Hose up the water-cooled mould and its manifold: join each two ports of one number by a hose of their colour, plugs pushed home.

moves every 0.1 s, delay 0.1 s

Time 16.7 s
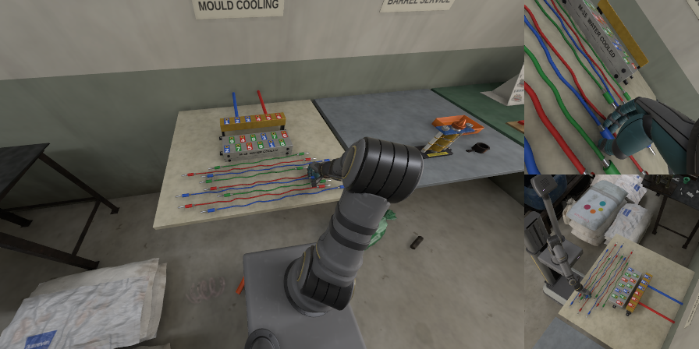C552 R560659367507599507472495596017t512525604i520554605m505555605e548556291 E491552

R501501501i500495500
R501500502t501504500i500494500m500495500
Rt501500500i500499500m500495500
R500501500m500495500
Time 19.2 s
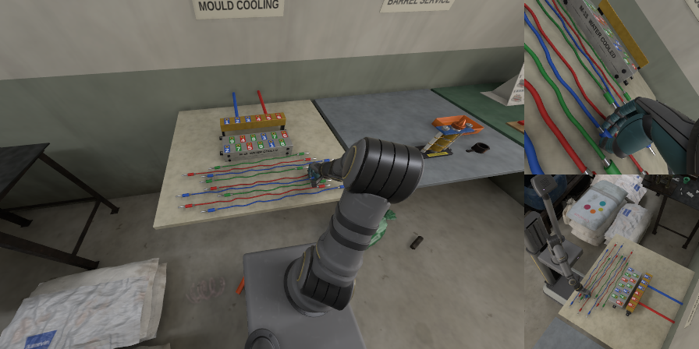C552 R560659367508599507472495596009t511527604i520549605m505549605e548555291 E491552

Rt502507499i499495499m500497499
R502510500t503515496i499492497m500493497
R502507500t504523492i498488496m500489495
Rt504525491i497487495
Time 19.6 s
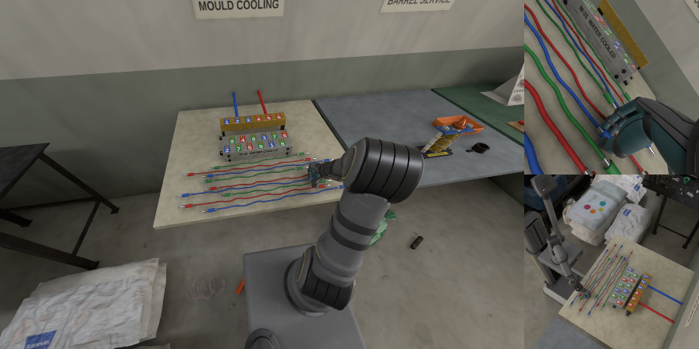C552 R560659367508599507472495596009t511527604i520549605m505548605e548555291 E491552

R501506500i497487495m499489495
R499499500t504524490
R497490500
R493475499
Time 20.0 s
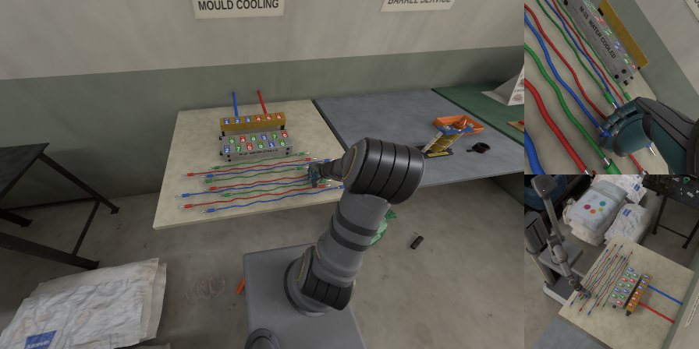C552 R560659366507599507472495596008t511528604i520548606m505548605e548555290 E491552

R491463498
R492469499t503517494i498490496m500492496
hold
hold
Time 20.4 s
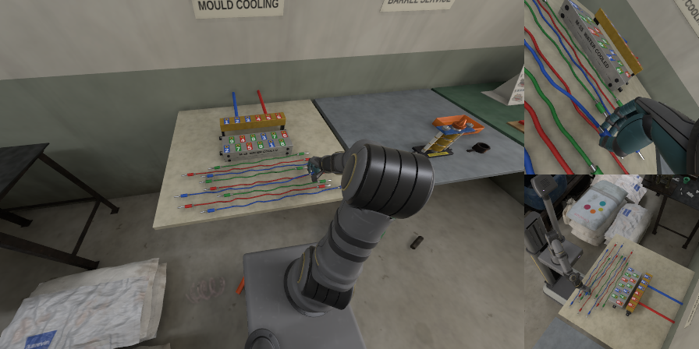C552 R557649365507599507472495596008t511528604i521549606m505549605e544552283 E491552

hold
hold
R486486508503501501500
R473472515506502502500
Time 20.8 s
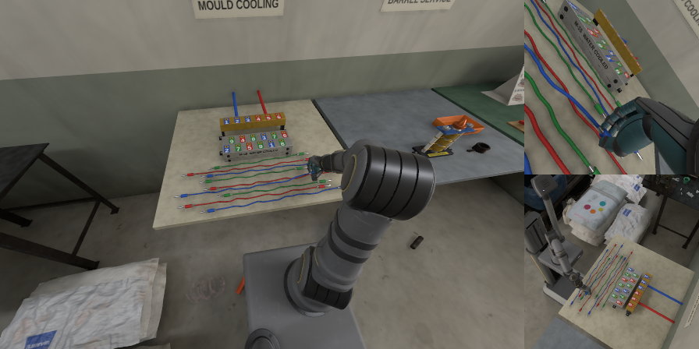C552 R557648365507599507472495596008t511528604i521548606m505548605e544552282 E491552

R460460521509503504500
R455457524510504505500
R452457526510506506500
R450459528510507508500
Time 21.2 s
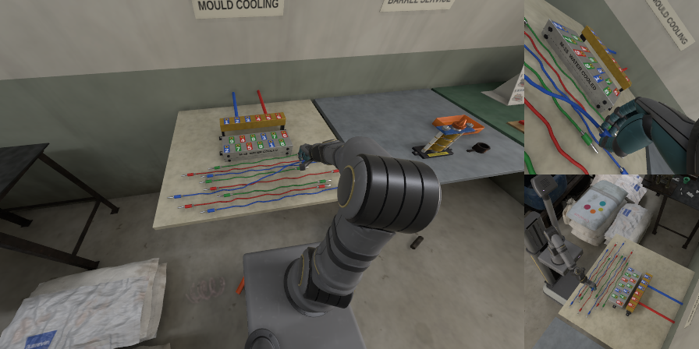C552 R544635373503598517476484596008t511528604i521548606m505548605e540550277 E491552

R448462529510508511500
R447467530510509514500t503519493i497490496
R447472531509510516500t504521492i497489495m500490495
R448477530508511518500t504523491i497487495m500489495
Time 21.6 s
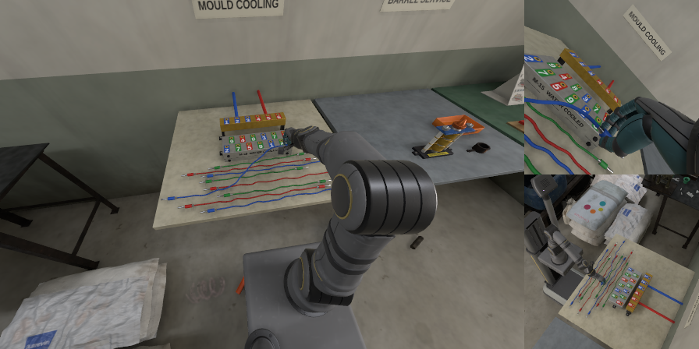C552 R526623383493596529488471595008t511528604i521548606m505548605e538550275 E491552

R455483527506510517500t504524490i497487495m499489494e505504518
R463488523505509516500e510505518
R470489520505508515500e513505518
R468490520505508517500e510507520
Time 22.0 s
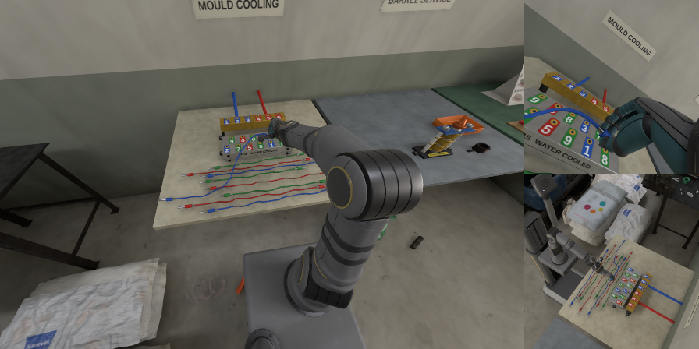C552 R511617391479591537506464593008t511528604i521548606m505548605e538551281 E491552

R465492521506508519500t505522491i497488495m500490495e507508523
R464494522506509521500t504519493i497490496m500492496e507511526
R465495522506509522500t505521492i497489496m500491496
R466496520505508522500t505523491i496488495m499490495
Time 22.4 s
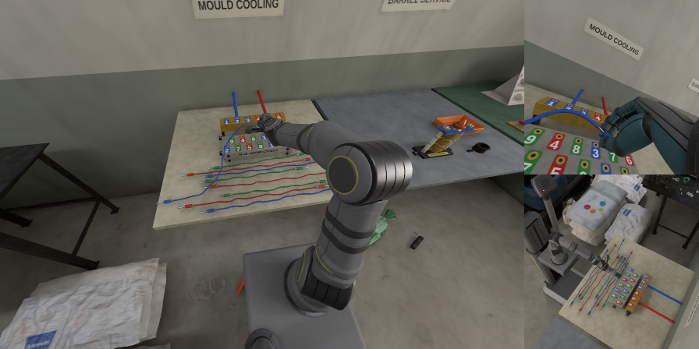C552 R499614399464582545524461589008t511528604i521548606m505548605e541554288 E491552

R468497519505507523500t505525490i497487495m499489495
R470499519505507523500i497487494
R472499519505506524500t505524490
R473500518504505524500t504522492i498487495m501490495
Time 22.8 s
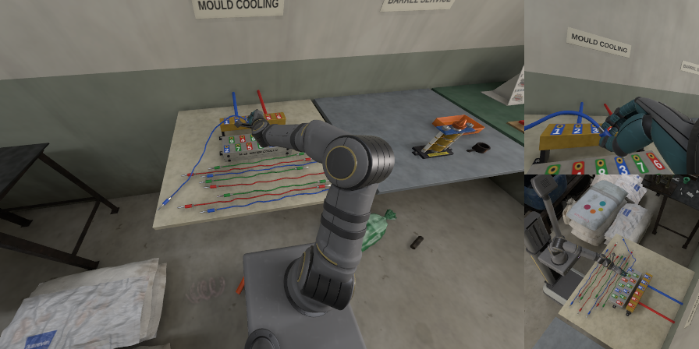C552 R488613405448567554542465584008t511528604i520548606m504548605e543559298 E491552

R474499517504504524500t504517494i498490496m501492496
R474500516504504523500
R475500515505503523500
R476500515505503524500
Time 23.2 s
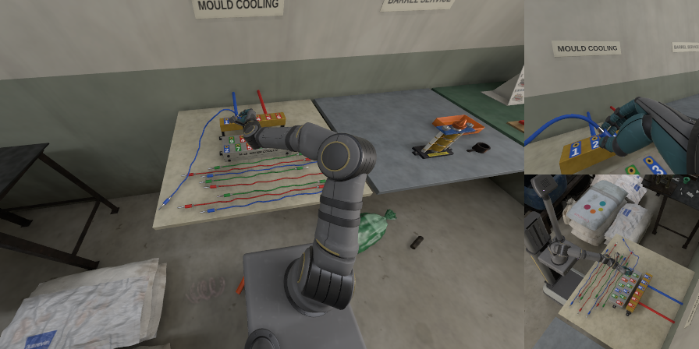C552 R479612411435547559555475580008t511527604i520548606m506548605e545567308 E491552

R476500515505502524500
R475502517505502524500t504519493
R475504521505502523500
R474512531504502520500t504520493i498489496
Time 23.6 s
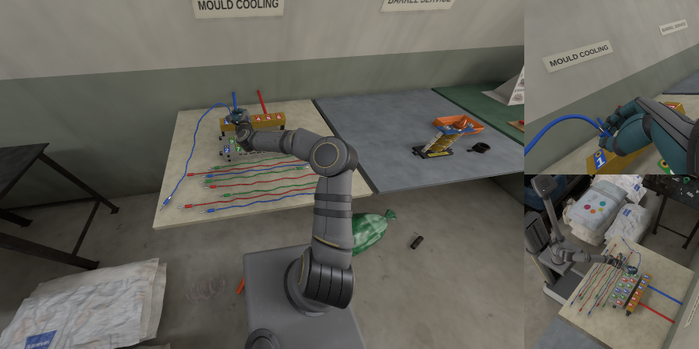C552 R470611416426524563562487577008t511527604i519548606m506548605e544577317 E491552

R474520540503501515500t504520492m499491496
R478526541501501508500t504522491i498488495m499490495
R484526535t505525490i498487495m499489495
R491519523
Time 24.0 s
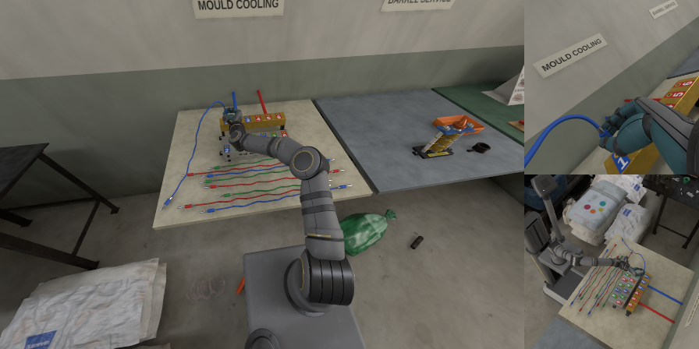C552 R462616429425509565565495576008t510528604i519548606m505549605e535593325 E491552

R495511513
Rm499488494
hold
hold
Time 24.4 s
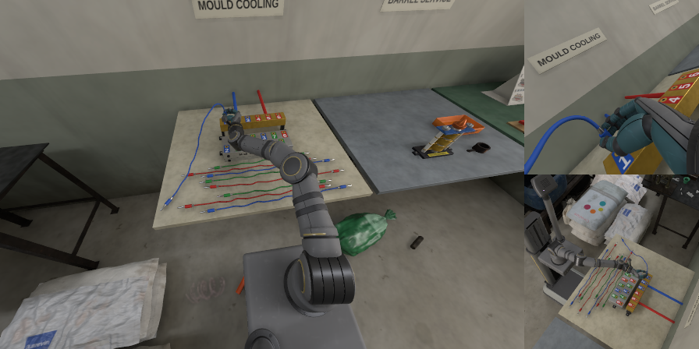C552 R460620433425509565565495576008t510528604i520548606m505549605e529600327 E491552

hold
hold
hold
hold
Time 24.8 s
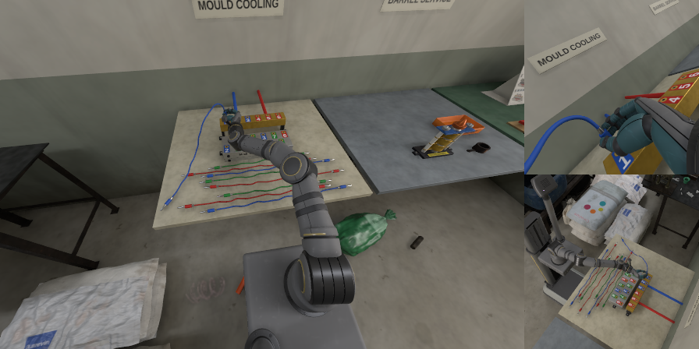C552 R460620433425509565565495576008t510528604i520548606m505549605e529600327 E491552

R500501501
hold
hold
R499501506497500501500
R497501510495500502500
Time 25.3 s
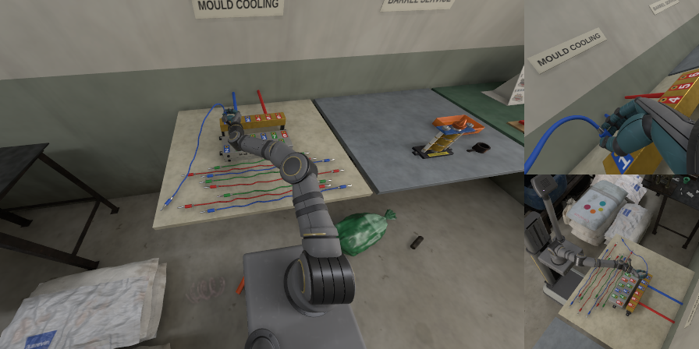C552 R460620433425509565565495576008t510528604i520548606m505549605e529600327 E491552

R497502514492500502500
R497502515492500503500
R497501516491500503500
R496501515492500503500
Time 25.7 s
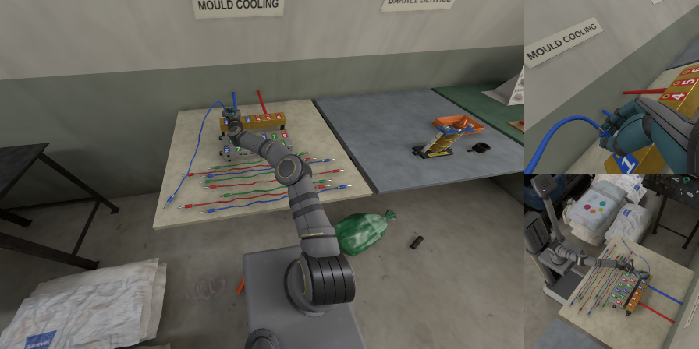C552 R460621438425513564565504576008t510528604i520548606m505549605e526602327 E491552

R497501510
R498503505
R500505502
R500506502
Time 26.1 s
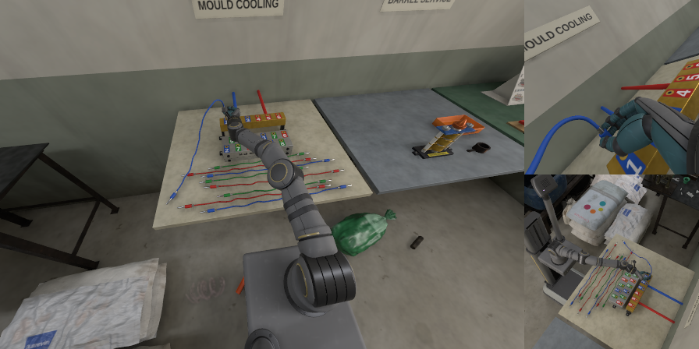C552 R459621441424515563565510575008t510528604i520548606m505549605e520605326 E491552

R500506501t507524490
R500506501
hold
R499504501
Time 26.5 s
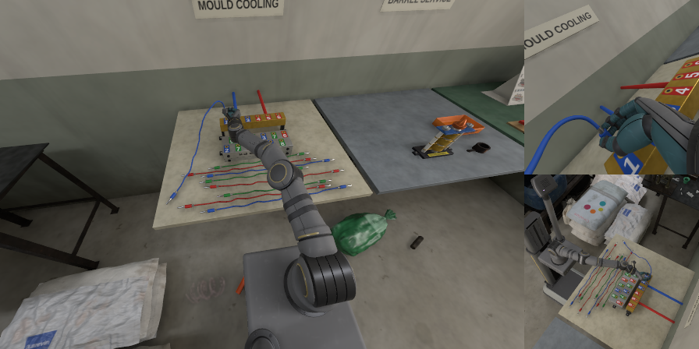C552 R459623441424515564565509575008t511528604i520548606m506549605e520606326 E491552

hold
hold
hold
hold
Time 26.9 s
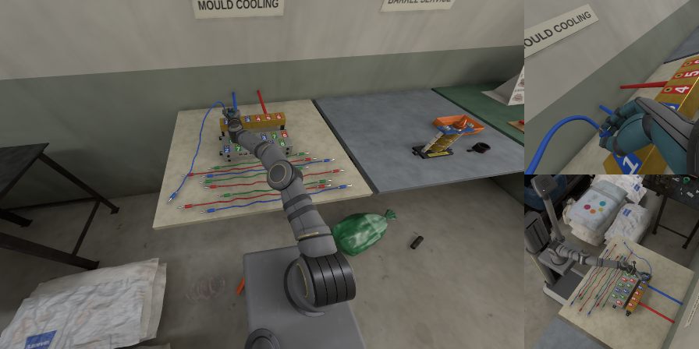C552 R459624441424515564565509575008t511528604i520548606m506549605e520607326 E491552

R500505500t507528486i497485493m499485492
R500509500t509537478i496480490m498481488
R500512501t509538477m497480488
R500512501t509539476i495478489m496479487
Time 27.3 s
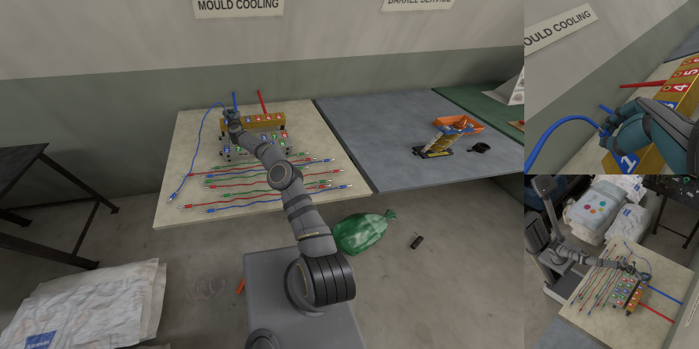C552 R459625441424515564565509575007t511529604i520547606m508549605e520607326 E491552

R499512501
hold
hold
hold
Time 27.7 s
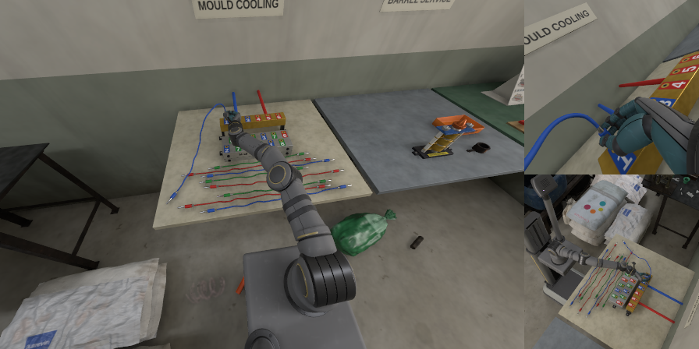C552 R459627441424514564565509575007t511529604i520548606m505549605e520608326 E491552

R499503501t506531485i496483492m499483491
R499500501t502511497i499494498m500494498
R498496501500500498500t500499500i499501500m500501500
R498493501502500497500i498502500m501501500
R498490501503500497500t501499500i499502500m500502500
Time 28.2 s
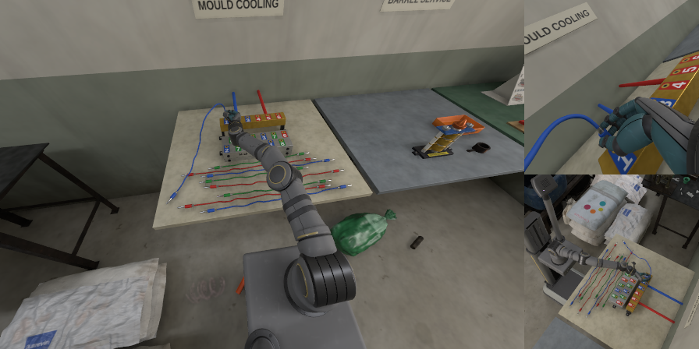C552 R459627441424515564565509575009t511527605i522548606m505550606e520608326 E491552

R499488501504500497500t501499500i499503500m500502500
R498488501504499497500t501496499i499506500m500505499
R498489501504499496500t501497500m500504500
Rt501499500m500502499
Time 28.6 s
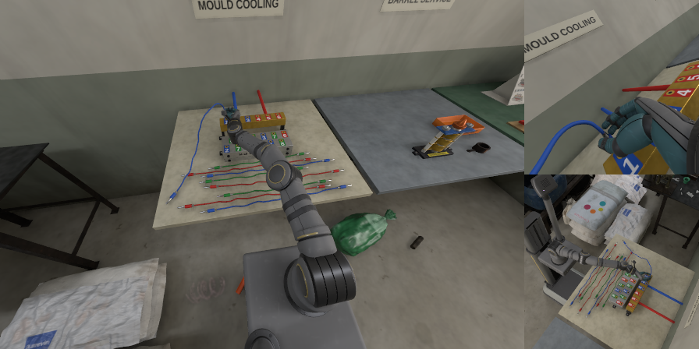C552 R458623441425515564565503576014t511525604i520552606m505553606e519607326 E491552

Ri500501500
Rm500499500
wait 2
Rt501504500i500493500m500495500
hold
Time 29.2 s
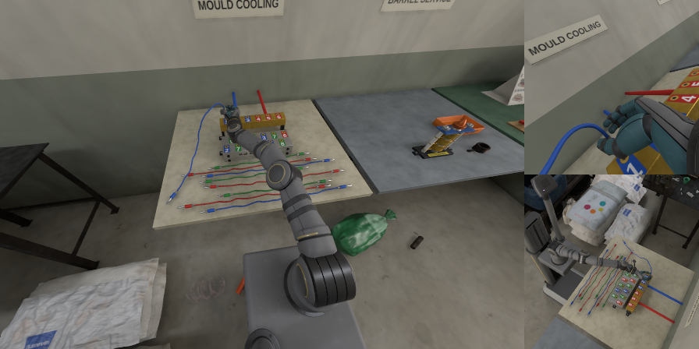C552 R458621441425516564565500576017t512524604i520555606m505554605e519606326 E491552

Rt501504500i500493499m500494499
Rt500504500i500493499m500494500
Rt500504500i500494500m500495500
Rt500504500i500495500m500495500
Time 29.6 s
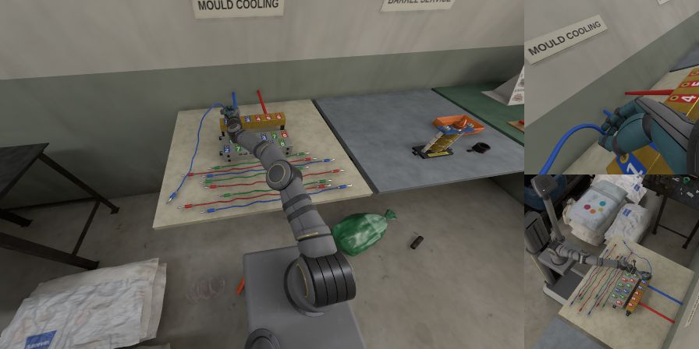C552 R458621441425516564565500576005t513529604i520546605m505547605e519606326 E491552

Rt500505500i500494499m500500499
Rt500506499i500494498m500501499
Rt500503499i499496498m500498499
R499500501t501517493i496491496m499490496
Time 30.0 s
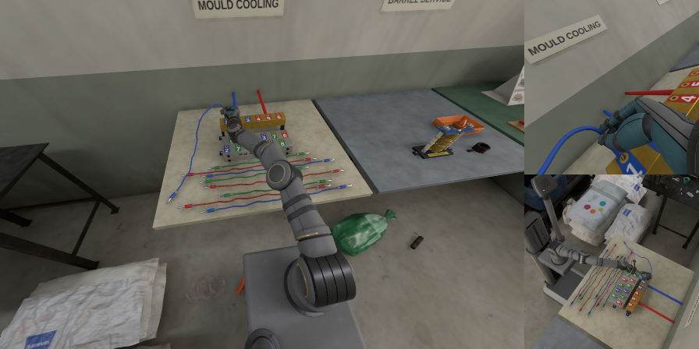C552 R458621441425516564565500576003t514530605i522543606m506547605e519606326 E491552

Rt503530485i494484493m498484492
Rt505539476i492479489m498480488
hold
Ri494479489
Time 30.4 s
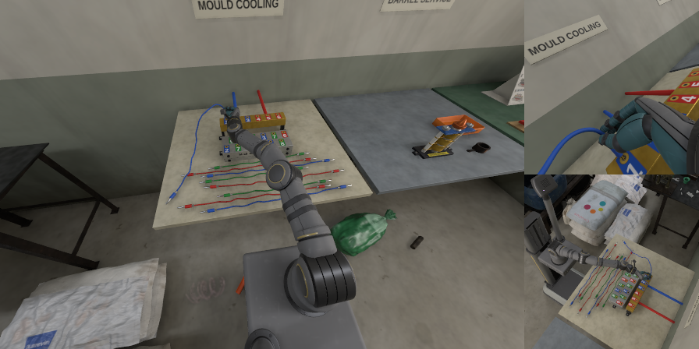C552 R458621441425516564565500576001t513530605i520543606m506545605e519606326 E491552

R499502501
R499504501
R499507501
R499511500
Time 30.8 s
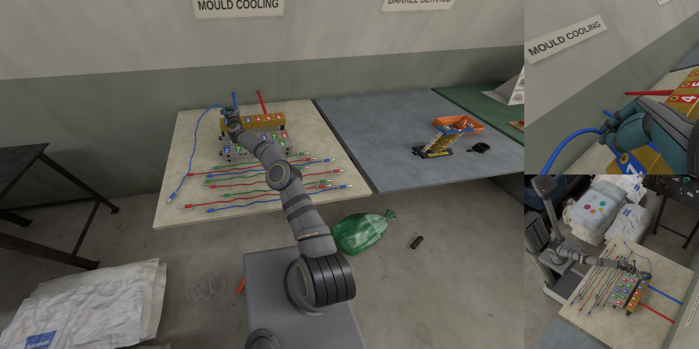C552 R458621441425515564565500576001t513531605i520543606m505545605e519606326 E491552

R499515501
R499519501
R498522501
R498525501
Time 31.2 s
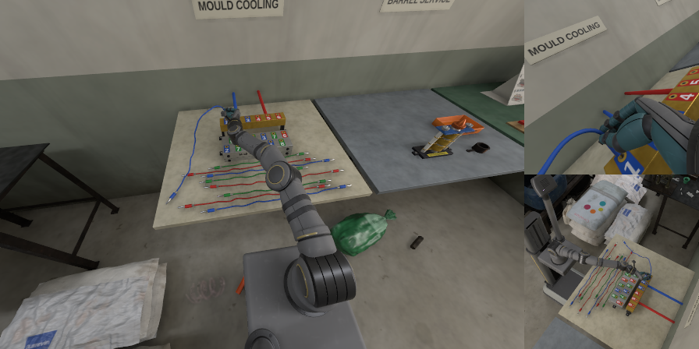C552 R459623441425514565565499576000t513531605i521543606m505545605e519608327 E491552

R498524502t504535481i494481491m498483490
Rt504532483i494483491m498484491
Rt503529486i495484493m498485493
Rm498485492
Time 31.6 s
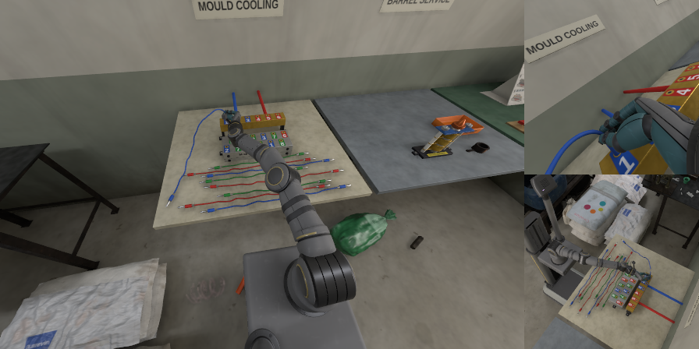C552 R459625441425514565565499576000t514531605i521543606m506545605e518609327 E491552

Rt502527488i495486494m497486493
Ri495486494
Rm498486493
Rt502529487i495485493
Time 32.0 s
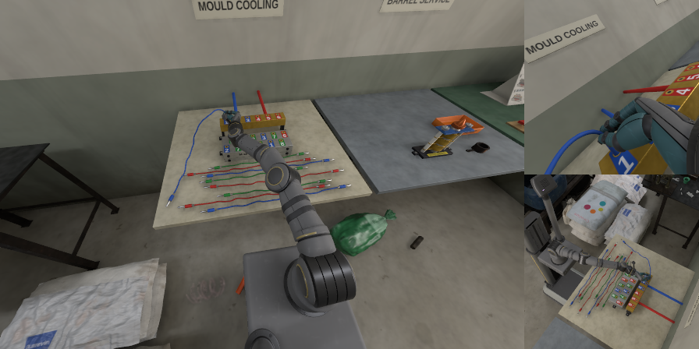C552 R459626442425514565565499576001t515530605i521543606m508545606e518609327 E491552

R496512502t501530486m496485492
R496508501t501531485i493484493
R496503501t501531484m498483491
R497499501t501532484i491483492
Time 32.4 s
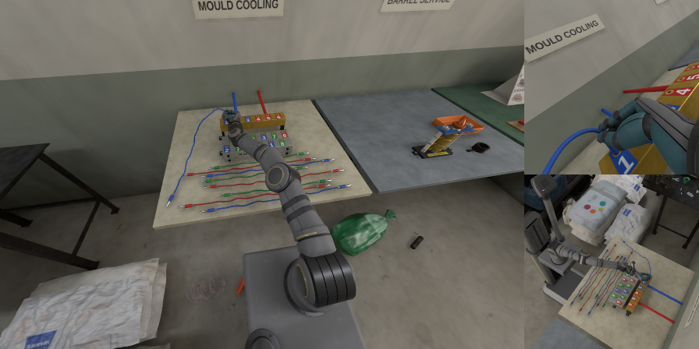C552 R459625441425514565565499576000t516531605i523543606m506545606e519609327 E491552

R497497501t501533482i492482491m497483490
R497497501t502534482m498483490
Rt502535481i491481491m498482490
Rt502535480i492480490m498482489
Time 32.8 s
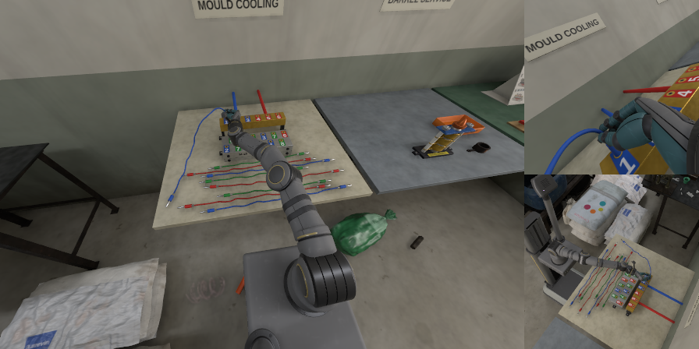C552 R459625441425516564565500576000t515531605i522544606m506545606e519608326 E491552

Rt503536480m498481489
Rt503537478m498481488
Rt503538478i492479489
Rt503538477i491478489
Rt503535480i493481490m498483489
R498500501t500519491i497495498m500494495
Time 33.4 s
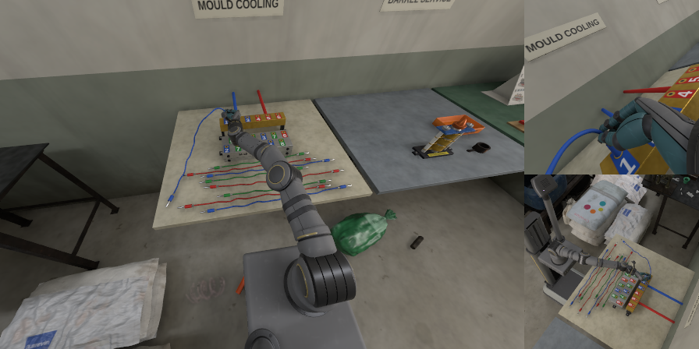C552 R459625441425516564565500576000t515531605i521543606m505544606e519608326 E491552

R499500501t498499498i500508500m500507498
R500501501t497491499i499511499m500511499
R504499497t497489500i500516500m500512500
R510497489t498490500i499509499e526481504
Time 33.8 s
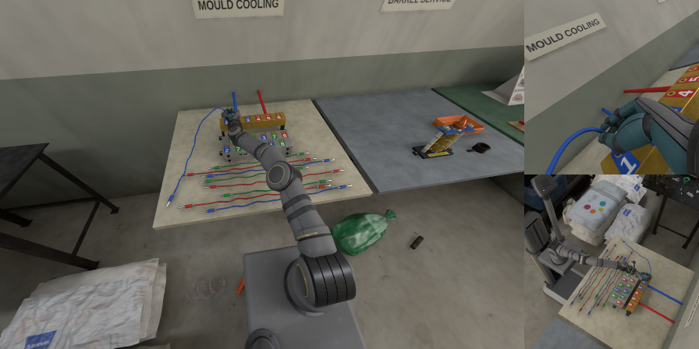C552 R459625441425516564565500576006t514530604i521548606m505550604e519608326 E491552

R512488480t499496501i499503500m500503501e536469502
R512479473t500499500
R509473471m500499500
R507473472500500500500t501501500m500499500
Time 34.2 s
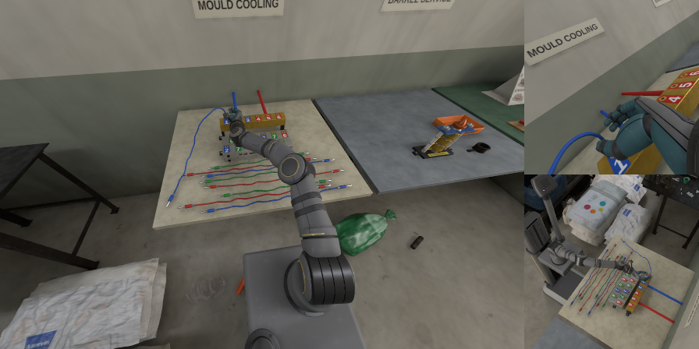C552 R462621435425515564565500576023t512521604i520557605m506557605e529599326 E491552

R504480479
R502488488
R500495495
hold
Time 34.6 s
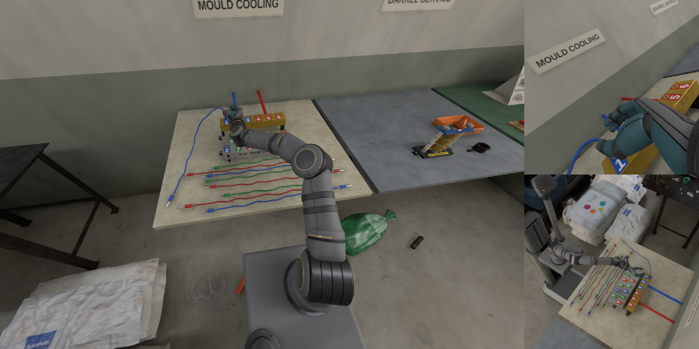C552 R464613427425515564565500576022t513522604i520556606m506557605e536589324 E491552

hold
hold
hold
R500496501e501496501
R500487501e501488501
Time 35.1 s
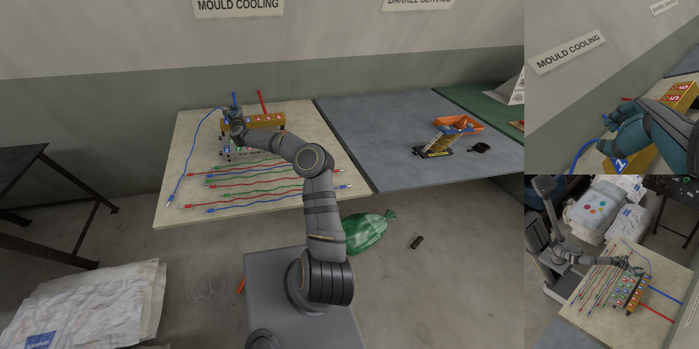C552 R464613426425515564565500576021t513522604i520556606m506557605e536588323 E491552

R500479501e501479500
R499476501e500475500
R499479501e499477501
R499487501
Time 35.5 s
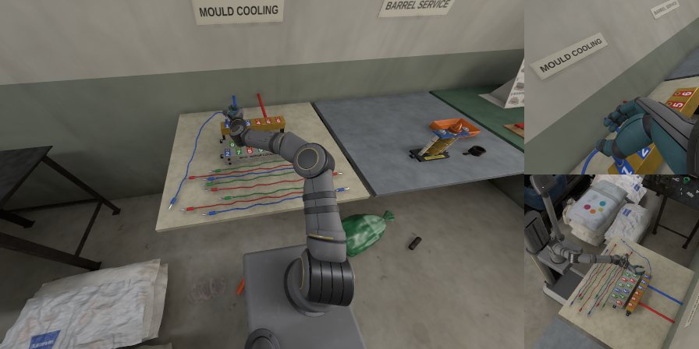C552 R464612426425515564565500576021t513522604i520556606m506557605e537589323 E491552

hold
hold
hold
hold
hold
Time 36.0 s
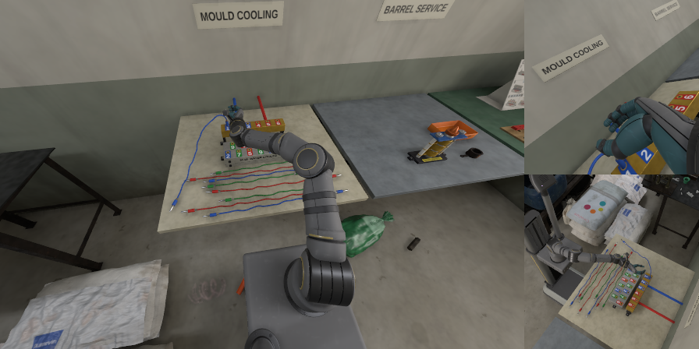C552 R464613426425515564565500576021t513522604i520556606m506557605e537588324 E491552

R496501495500497496500
R493502489501493491500
R489503482502489486500
R487503478502487483500
R485504475502486482500
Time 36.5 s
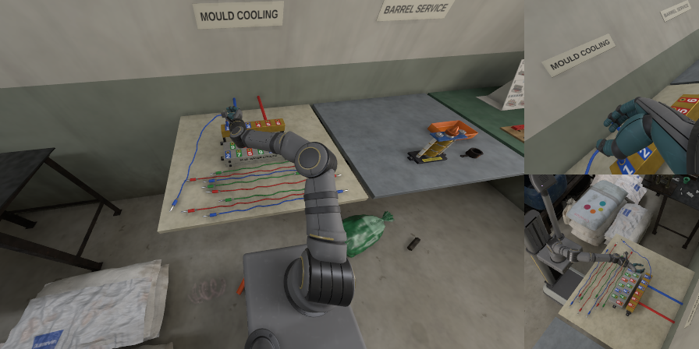C552 R462613423422521559560494580021t513522604i520556606m506557605e538586322 E491552

R484503474502486481500
R484504474502485481500
R484504475502485481500
R484504474502485482500
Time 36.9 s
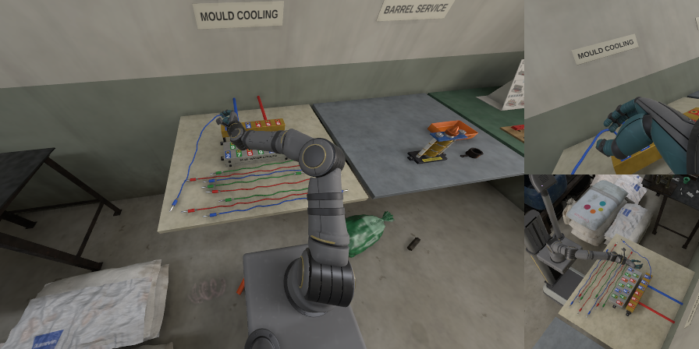C552 R457615413420537547543480588021t513522604i520556606m506557605e539579319 E491552

R483504473503485482500
R483504473503485482500
R482504473504484482500
R482505472504484483500
